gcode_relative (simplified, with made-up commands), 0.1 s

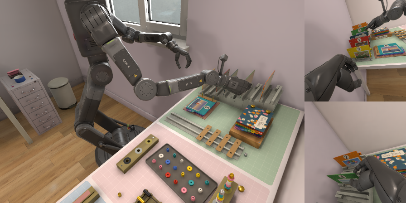R 651 -412 154, 81 40 -42, 42 -91 -6, 10, tips 15 29 124, 15 64 125, 6 44 74, -10 40 66, -22 39 60. L 491 -41 116, -6 -37 -93, -80 58 -18, 31, tips 15 -24 124, 21 -70 125, 4 -69 125, -12 -70 122, -28 -72 109. Base. Camera 1 -998 644, 21 77 -60, 95 -31 -7

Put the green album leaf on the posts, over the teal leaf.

T1 G91 G1 X0.0 Y0.0 Z0.0 A0.0 B0.0 C0.0 S4.0
T1 M100 (thumb) 0.0 2.0 0.0
T1 M100 (index) 0.0 -2.0 0.0
